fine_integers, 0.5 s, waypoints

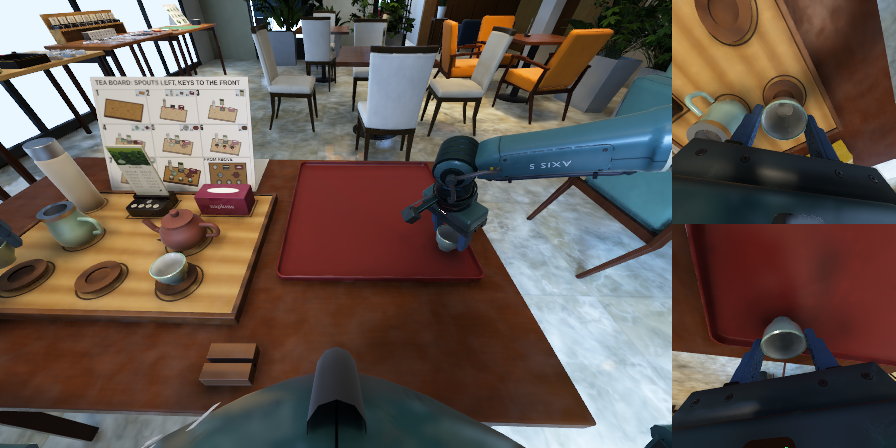R 493 -249 791, 17 -30 -94, 87 49 -1, 56. L 393 599 856, 1 0 -100, -69 72 0, 56. Base. Head 0 43. Camera 112 0 1177, 73 0 -68, 0 -100 0
49258,-24852,79116,14197,24444,-2611,5634,39290,59932,85561,-11640,29111,31,5649,0,0,0,17,7488

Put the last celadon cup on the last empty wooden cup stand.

50867,-22059,83116,12253,25375,-2253,4650,39341,59980,83207,-11638,29109,34,4668,-9,-3,0,-13,7467
